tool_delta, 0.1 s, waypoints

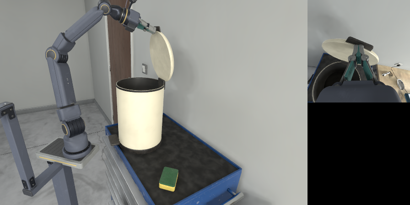R -5 -8 878, 85 34 39, 51 -39 -77, 0. Camera 589, 1 38 93, 100 -3 0

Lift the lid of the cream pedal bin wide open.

R524513550497507490500
